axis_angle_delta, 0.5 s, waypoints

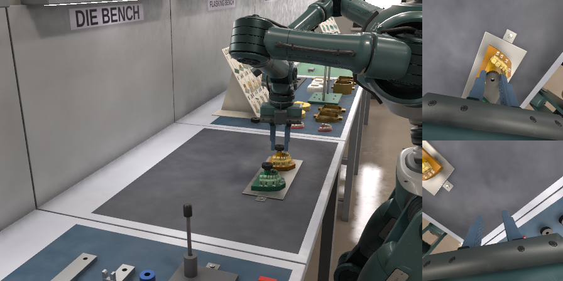R 399 -194 976, 0 0 -100, 86 -52 0, 36. L 346 4 927, 0 -1 -100, -98 -18 0, 25. Base. Camera 100 1180 1355, 34 -88 -33, -93 -36 -1

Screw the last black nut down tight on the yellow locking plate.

right position: 0.0 0.0 0.0
left position: 0.0 0.0 -0.1; rotation: 0.00 0.00 1.00 21.4; gripper: 4.0
base: 0.0 0.0 0.0
